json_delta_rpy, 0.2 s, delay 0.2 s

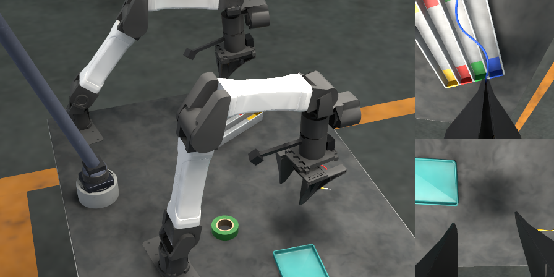R 336 -338 135, 1 1 -100, 1 100 1, 75. L 438 157 113, 9 -1 -100, 20 98 1, 2. Camera -349 -1251 1152, 37 70 -61, 88 -48 -2

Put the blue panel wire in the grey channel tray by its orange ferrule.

{"left": {"position": {"x": -2.8, "y": 2.5, "z": -14.6}, "rotation": {"roll": 0.0, "pitch": 1.3, "yaw": -1.5}, "grip": 0.00}}
